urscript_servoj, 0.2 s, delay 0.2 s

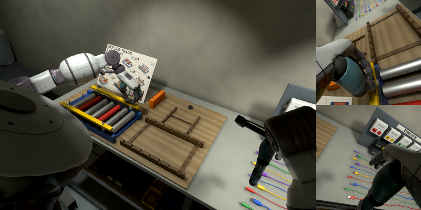R joints 105 59 -45 126 -111 102 -126, 635 -256 320, 0 0 -100, 100 0 0, 119, tips 21 -14 152, 30 130 154, 6 130 155. L joints 87 71 -49 89 108 -76 -51, 708 477 126, 0 0 -100, -44 90 0, 19, tips 24 -39 153, 30 -79 154, 5 -77 153. Torso joints 413. Base. Camera 128 -288 795, 59 55 -59, 72 -70 6
servoj([1.8252, 1.0373, -0.7860, 2.1937, -1.9334, 1.7736, -2.1960]) # right
rq_move(0) # right
set_thumb([0.021, -0.014, 0.152]) # right
set_index([0.030, 0.130, 0.154]) # right
set_middle([0.006, 0.130, 0.155]) # right
servoj([1.5225, 1.2378, -0.8537, 1.5498, 1.8836, -1.3342, -0.8956]) # left
rq_move(214) # left
set_thumb([0.024, -0.039, 0.153]) # left
set_index([0.030, -0.079, 0.154]) # left
set_middle([0.005, -0.077, 0.153]) # left
set_torso([0.413])
set_base([0.000, 0.000, 0.0000])

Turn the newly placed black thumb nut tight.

servoj([1.8268, 1.0383, -0.7841, 2.1960, -1.9306, 1.7752, -2.1944]) # right
servoj([1.6058, 1.1094, -0.8744, 1.3713, 1.9570, -1.6609, -1.3298]) # left
rq_move(252) # left
set_thumb([0.021, -0.064, 0.144]) # left
set_index([0.029, -0.061, 0.148]) # left
set_middle([0.006, -0.071, 0.151]) # left
set_base([0.000, 0.000, 0.0003])
